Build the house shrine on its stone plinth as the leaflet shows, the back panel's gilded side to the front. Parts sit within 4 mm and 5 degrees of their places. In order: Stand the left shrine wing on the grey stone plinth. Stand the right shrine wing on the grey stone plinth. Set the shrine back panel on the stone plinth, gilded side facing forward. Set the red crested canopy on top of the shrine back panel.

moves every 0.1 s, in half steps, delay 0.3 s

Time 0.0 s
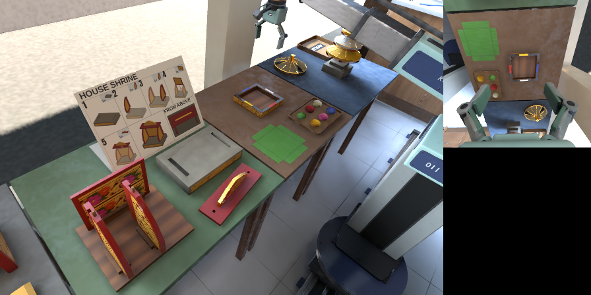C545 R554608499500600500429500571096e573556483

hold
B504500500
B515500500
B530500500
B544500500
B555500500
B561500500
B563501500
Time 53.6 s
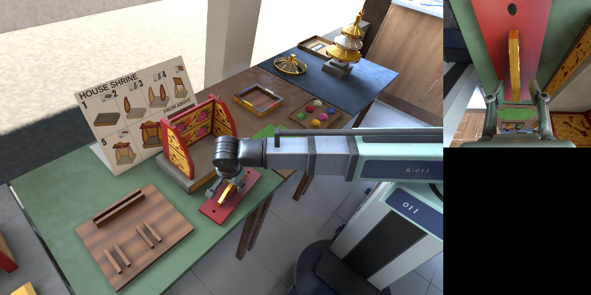C545 R526681385520594528419500559045e538621366

R500500500500500500460
R500500500500500500460
R500500500500500500460
hold
R500500500
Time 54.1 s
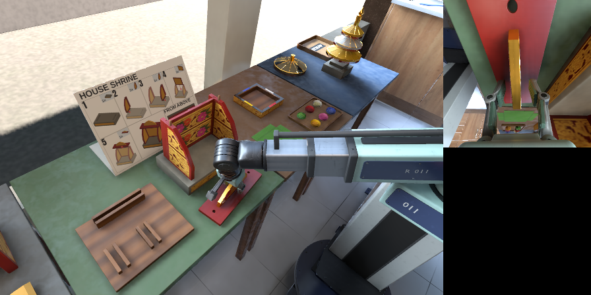C545 R526683386520594528419500559045e539623366

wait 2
R500484500
R499464502
R495430505500502500500
R489404511
R483384518500504500500
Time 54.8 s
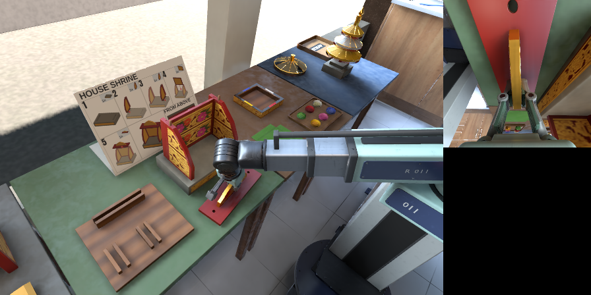C545 R526682386520594528419500559011e539622366

R477376523500506500500
R474372526500506500500
R474372528501506498500
R471374531501506498500
R468376535502508499500
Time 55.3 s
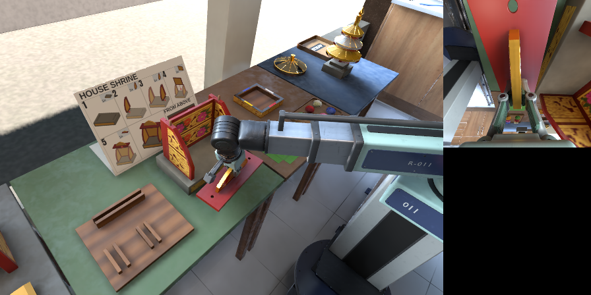C545 R524663388520594527421500561011e537606368

R458384544502508501500
R451392555500508500500
R439406568500506500500
R432420579500506500500
R425438589500506500500
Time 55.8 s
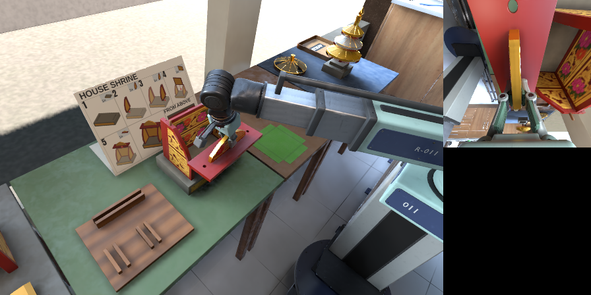C545 R517637395522594526424500565011e529584375

R422452594500508500500
R425466591
R432474581502506499500
R448488560
R463504544
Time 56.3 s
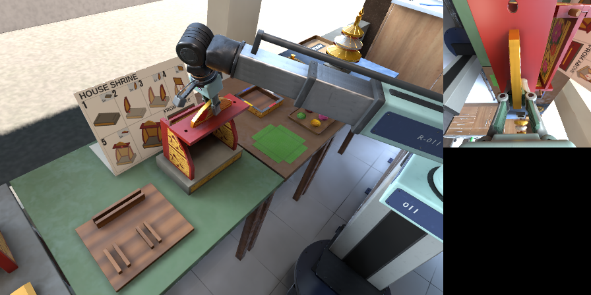C545 R503620412524594524427500569011e513570390

R481520524
R491528510
R498522501
hold
hold
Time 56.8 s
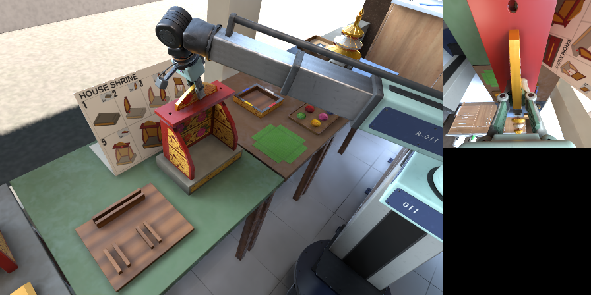C545 R492619425525594525429500571011e502569402

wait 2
R500500500
R500504500
R500508500
R500512500
R500512500
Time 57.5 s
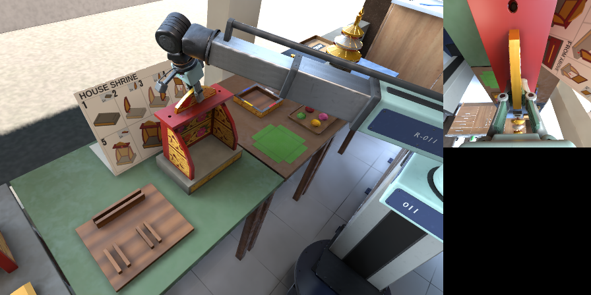C545 R492622425525594525429500571011e501571402

R500512500
R500512500
R500514500
R502514501
R500514500
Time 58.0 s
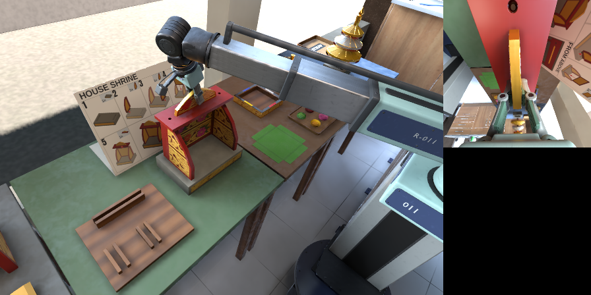C545 R492624425525594525429500570011e501573402

R500512500
R500508500
hold
R500502500500500500500
hold
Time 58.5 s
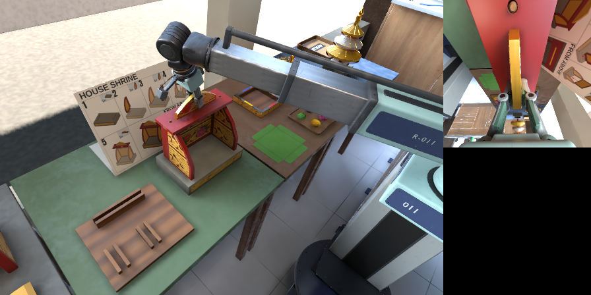C545 R492627425525594525429500571011e501576402

hold
R500498500
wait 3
R500500500500500500533
hold
R500502500
hold
hold
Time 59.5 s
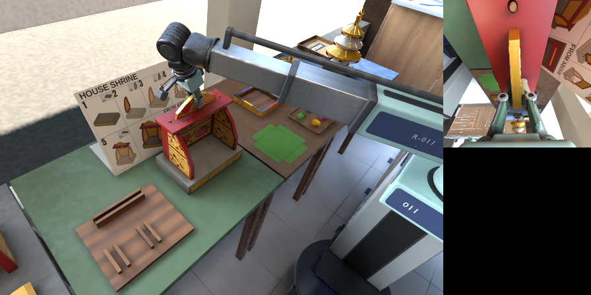C545 R492628425525594524429500571011e501576402

R500490500
R501474498500500500540
R501446498500500500540
R502422499500500500540
R508410494
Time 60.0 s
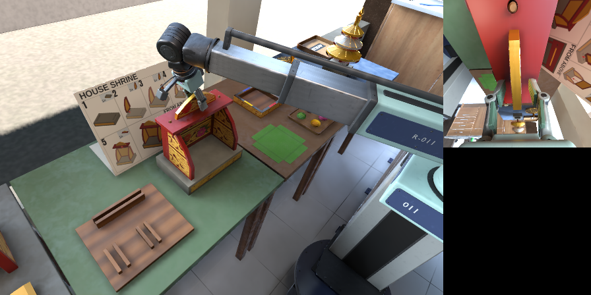C545 R492628425525594524429500571045e501576402

R517410484
R534422466
R552438448
R563452439
R568462434
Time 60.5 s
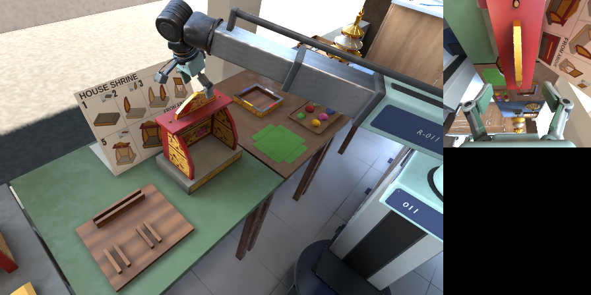C545 R493613424524594524429500571095e502563402

R557472445
R543482458
R523490477
hold
R503498497
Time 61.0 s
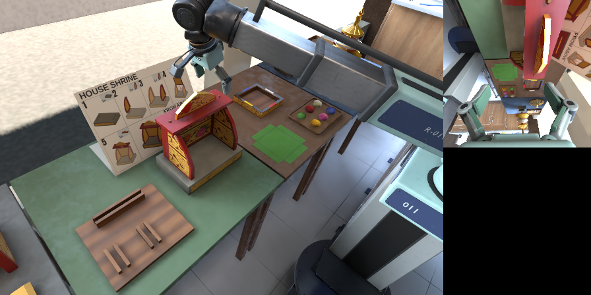C545 R505602412524594525429500570096e514554391

hold
hold
hold
hold
hold
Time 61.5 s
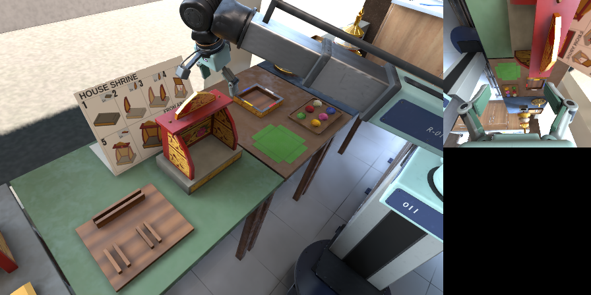C545 R508601409524594525429500571096e517553388

hold
hold
hold
hold
hold
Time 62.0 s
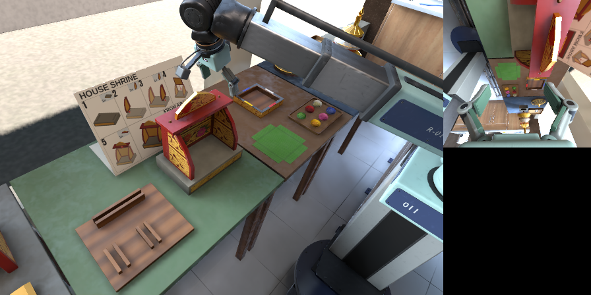C545 R508601409525594524429500571096e517553388

done
